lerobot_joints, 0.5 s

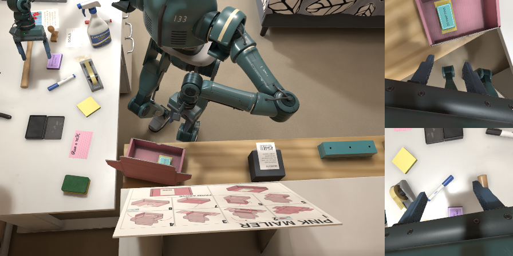R joints 81 101 -93 108 -75 56 -38, 378 -465 179, 36 28 -89, 61 -79 -1, 88. L joints 82 64 -78 137 -102 90 64, 363 210 232, 25 -4 -97, -14 -99 0, 55. Torso joints 374. Base. Camera 807 424 1223, -42 -15 -90, -49 87 8
{"right_j1.pos": 80.9, "right_j2.pos": 101.2, "right_j3.pos": -92.6, "right_j4.pos": 107.7, "right_j5.pos": -75.1, "right_j6.pos": 56.2, "right_j7.pos": -37.6, "right_grip.pos": 80, "left_j1.pos": 81.9, "left_j2.pos": 63.5, "left_j3.pos": -77.9, "left_j4.pos": 137.0, "left_j5.pos": -102.1, "left_j6.pos": 89.5, "left_j7.pos": 64.4, "left_grip.pos": 50, "t1.pos": 374.3, "forward.pos": 0.0, "left.pos": 0.0, "turn_left.pos": 0.0}

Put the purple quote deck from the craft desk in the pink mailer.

{"right_j1.pos": 81.0, "right_j2.pos": 101.1, "right_j3.pos": -92.5, "right_j4.pos": 107.7, "right_j5.pos": -75.2, "right_j6.pos": 56.3, "right_j7.pos": -37.5, "right_grip.pos": 80, "left_j1.pos": 81.9, "left_j2.pos": 63.6, "left_j3.pos": -77.9, "left_j4.pos": 137.0, "left_j5.pos": -102.1, "left_j6.pos": 89.4, "left_j7.pos": 64.3, "left_grip.pos": 50, "t1.pos": 374.3, "forward.pos": -1.1, "left.pos": 0.1, "turn_left.pos": -6.5}
